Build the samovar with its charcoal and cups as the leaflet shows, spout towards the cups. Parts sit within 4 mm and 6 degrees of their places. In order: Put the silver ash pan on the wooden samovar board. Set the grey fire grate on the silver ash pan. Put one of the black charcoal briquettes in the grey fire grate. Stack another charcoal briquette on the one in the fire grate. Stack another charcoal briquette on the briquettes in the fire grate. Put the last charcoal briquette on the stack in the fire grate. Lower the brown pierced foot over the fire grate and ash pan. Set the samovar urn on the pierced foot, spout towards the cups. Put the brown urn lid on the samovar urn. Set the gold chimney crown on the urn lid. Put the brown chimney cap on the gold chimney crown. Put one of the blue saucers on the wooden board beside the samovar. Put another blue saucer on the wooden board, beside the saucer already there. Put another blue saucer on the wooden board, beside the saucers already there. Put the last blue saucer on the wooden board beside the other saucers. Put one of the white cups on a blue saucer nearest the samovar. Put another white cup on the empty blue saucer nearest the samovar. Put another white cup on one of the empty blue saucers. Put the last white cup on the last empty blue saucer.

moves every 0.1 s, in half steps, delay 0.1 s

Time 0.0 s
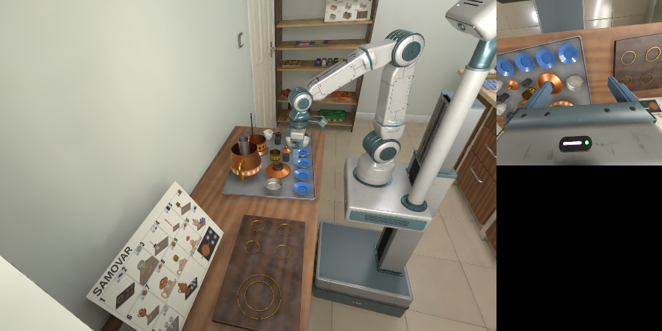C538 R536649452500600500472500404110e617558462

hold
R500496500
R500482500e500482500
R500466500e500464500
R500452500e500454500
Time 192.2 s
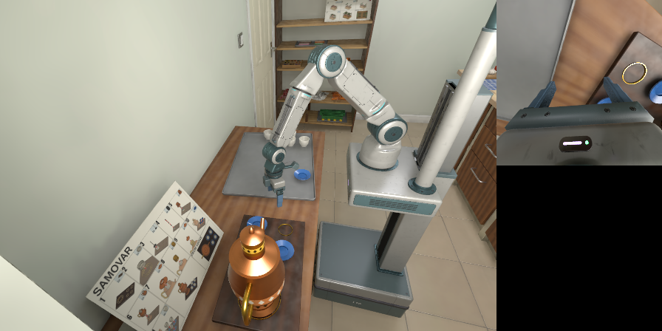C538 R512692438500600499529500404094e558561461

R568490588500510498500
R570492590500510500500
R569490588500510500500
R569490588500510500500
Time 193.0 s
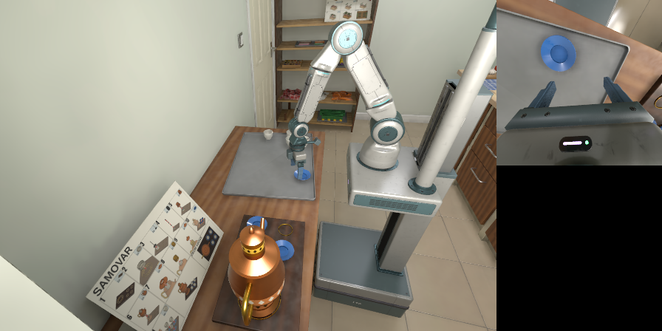C538 R541688475500600499513499401094e577549479

R537526548500504500500
R517534525
R506530507
R500518500
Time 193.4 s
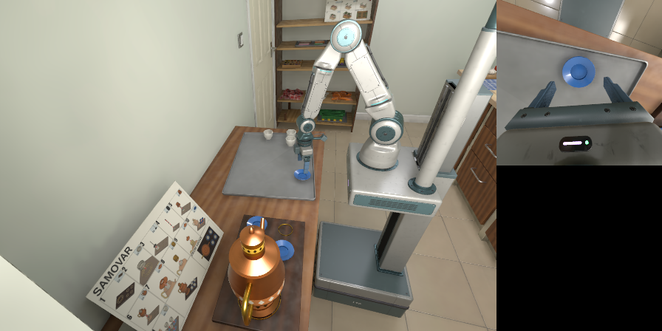C538 R549692485500600499510499400094e577550484

hold
R500500500500502500500
hold
hold
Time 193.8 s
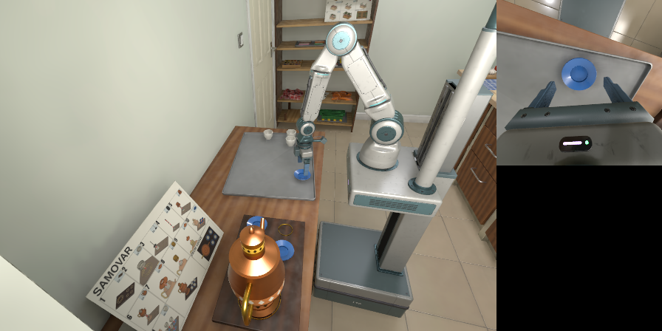C538 R549695485500600500509500400094e575552484

hold
hold
R500518502
R500536502
R500548500
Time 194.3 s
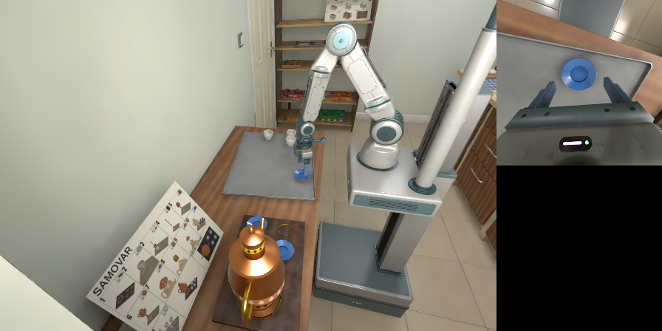C538 R549696485500600500509500400094e573552484

R500548500
R500540500
R500528500
R500514500
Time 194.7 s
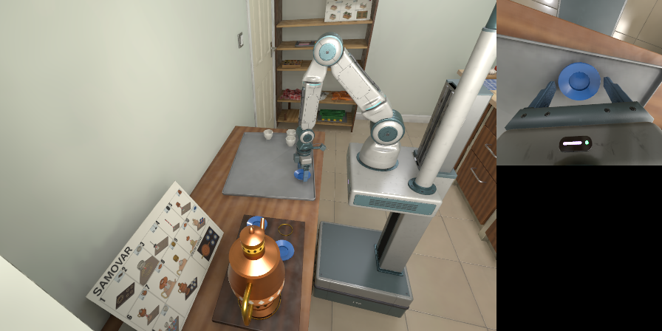C538 R549705485500600499509499400094e563560484

hold
hold
R500498500500500500460
R500500500500500500460
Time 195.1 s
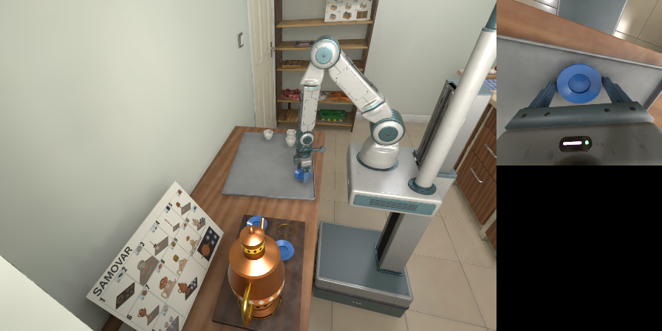C538 R549707485500600500509500400094e561561484

R500500500500500500460
R500500500502500500490
R500500500502500500490
R500500500500500500490
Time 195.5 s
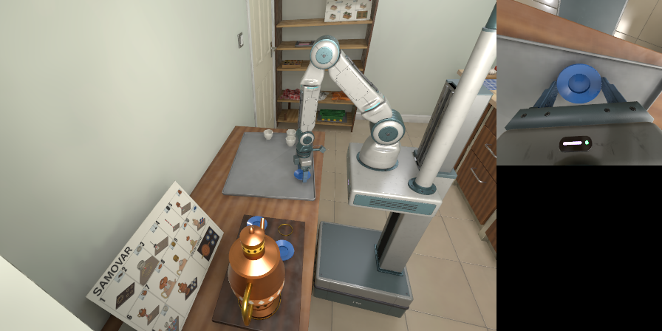C538 R549707485500600500509500400081e561561483

hold
hold
hold
hold
hold
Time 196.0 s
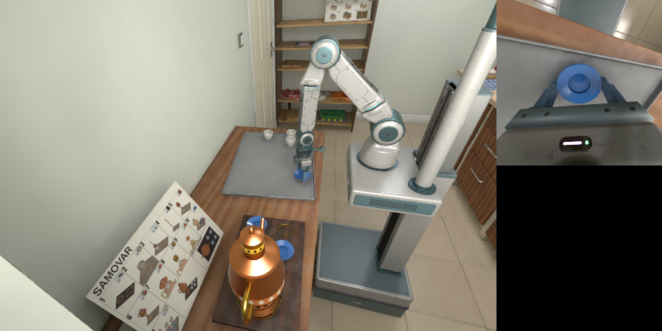C538 R549707485500600500509500400081e561561483

R500476498
R496452491500498500500
R487444460500496500500
R475454428500492500500
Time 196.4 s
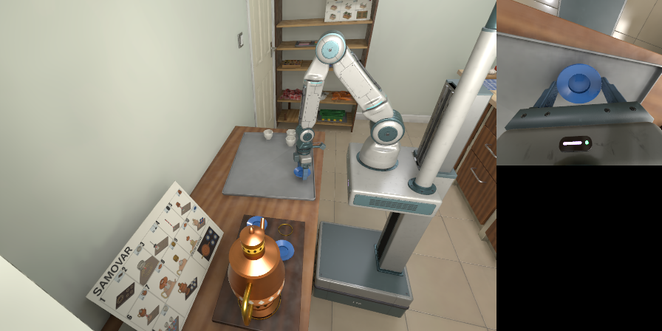C538 R549701484500600500510500400081e566557483

R463470403500490498500
R459482394500488498500
R459488392500488500500e490502443
R459490390500488500500e489504447
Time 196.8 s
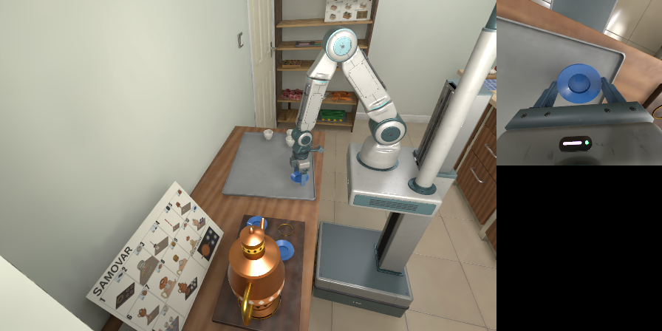C538 R541695464501600500517500401081e569553471

R459490392498488500500e489508447
R459490392498488500500e489510445
R459488392498488500500e487512448
R459488392500488500500e485514450
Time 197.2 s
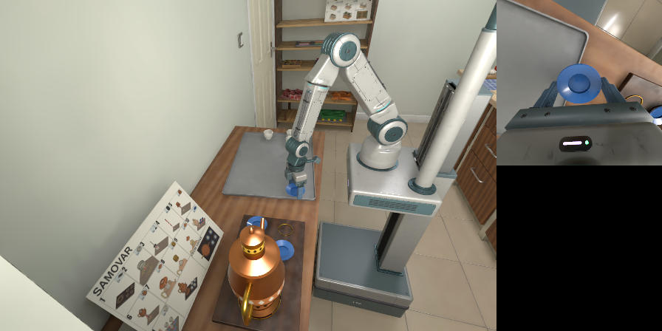C538 R533693441501600500525500403081e567554460

R459490392500488500500
R457490393500488502500
R459488392498488502500
R460490396498488500500
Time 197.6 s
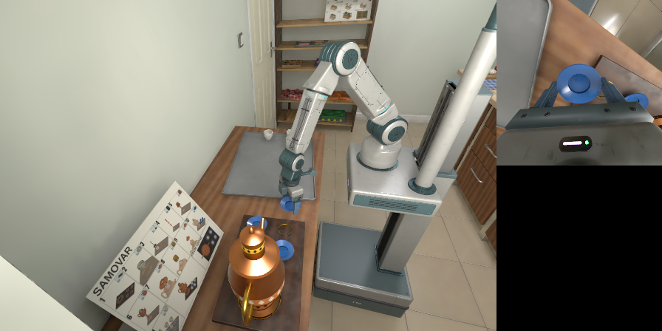C538 R524691419500600501534500406081e563558449

R468508415500490500500
R477524437500492500500
R487532468
R496530489
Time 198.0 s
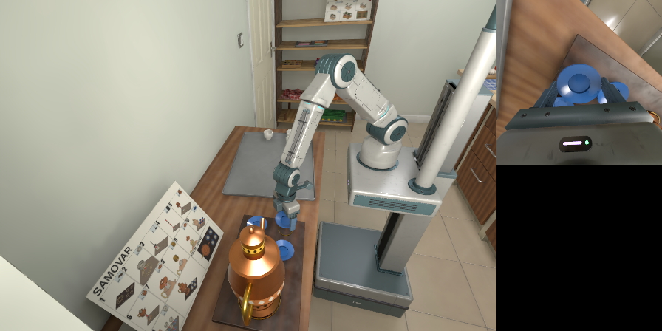C538 R518693403501600501540500408081e559564440

R500520500
hold
hold
hold
hold
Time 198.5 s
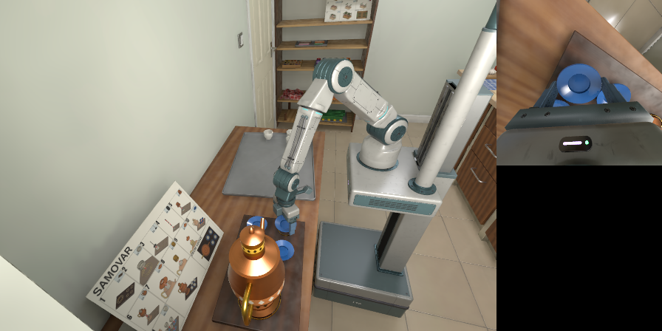C538 R518697402500600500540500408081e557567438

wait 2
R500512500
R498524500
R498530500
R500528502
R502522500
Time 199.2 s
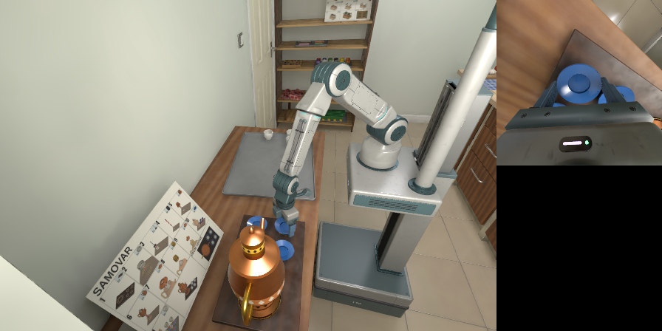C538 R518701402501600500540500408081e555570437

R502516500
R500508500
hold
hold
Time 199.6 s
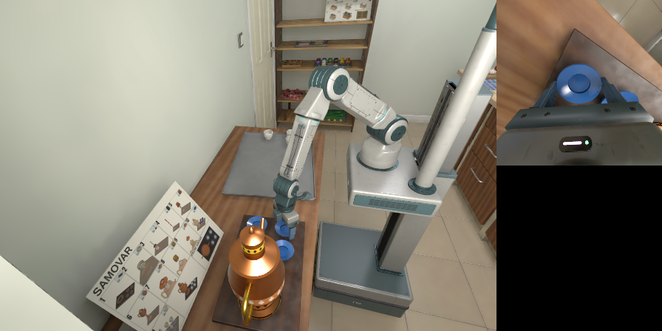C538 R518704402500600500540500408081e554572436

hold
hold
R500502500500500500512
hold
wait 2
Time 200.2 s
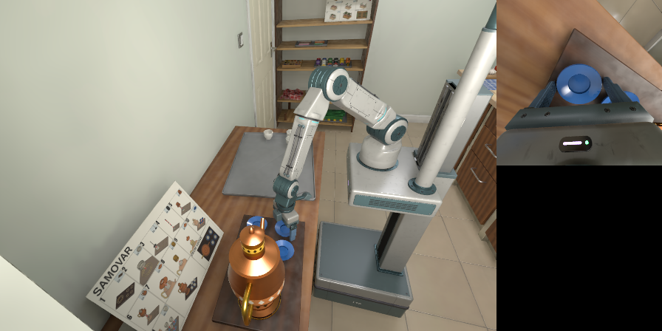C538 R518704402501600500540500408093e553572436

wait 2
R498476502
R500454510500502500500
R501448545500508500500
R500462580500512500500
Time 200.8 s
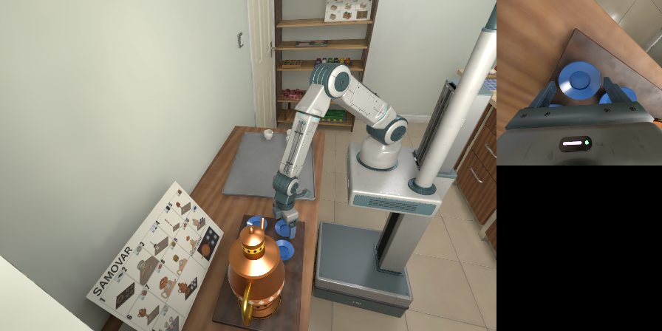C538 R518700403500600500539500408093e555569437

R495476605500514500500
R497486611500514500500
R497490613500516500500
R497490613500516500500
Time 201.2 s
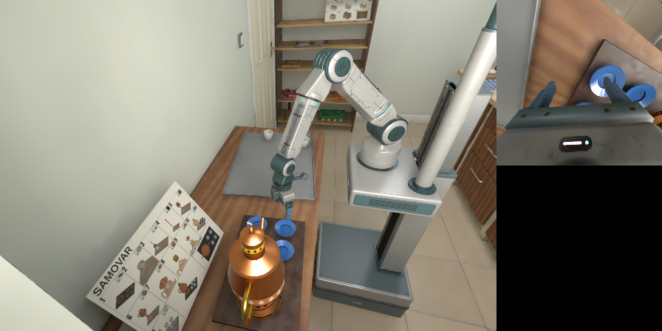C538 R517694422500600500531500405093e559562449

R498490615500516500500
R498492615502516500500
R498492615502516500500
R497490613500516500478
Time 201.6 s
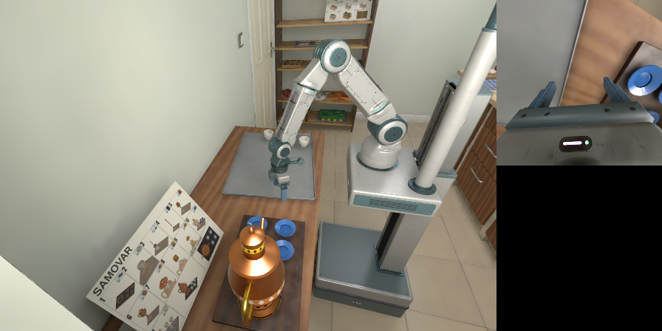C538 R517692446500600500519500402093e561559462

R497490613500516500500
R498490615500516500500
R497490613502516500500
R497490613500516500500
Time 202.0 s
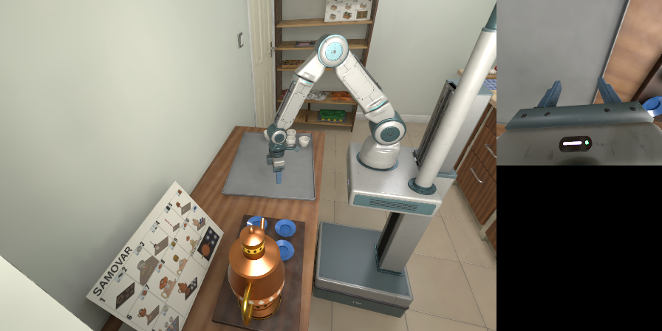C538 R516690469500600500508500400071e564557475

R497490613500516500500
R498492615500516500500
R497492613502516500500e515510560
R497490613500516500500e514512558
